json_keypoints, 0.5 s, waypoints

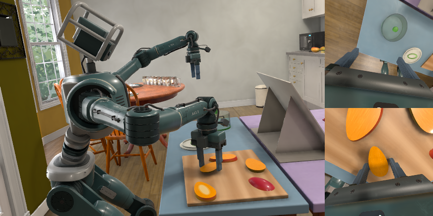R 418 -285 794, 0 0 -100, 69 -72 0, 59. L 522 343 1040, 0 0 -100, 0 -100 0, 110. Base. Camera 207 -1222 1199, 7 98 -19, 99 -10 -11
{"right": {"points": [418.4, -285.0, 914.1, 390.7, -256.6, 794.2, 445.0, -313.4, 794.0]}, "left": {"points": [521.7, 343.6, 1160.4, 521.7, 278.0, 1040.7, 521.9, 408.0, 1040.1]}, "base": [0.0, 0.0, 0.000]}

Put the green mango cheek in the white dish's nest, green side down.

{"right": {"points": [418.1, -285.2, 911.1, 393.1, -259.3, 791.3, 442.3, -310.7, 791.0]}, "left": {"points": [521.8, 342.5, 1160.1, 521.9, 277.5, 1040.1, 521.9, 407.5, 1040.1]}, "base": [-0.1, 0.0, 0.000]}
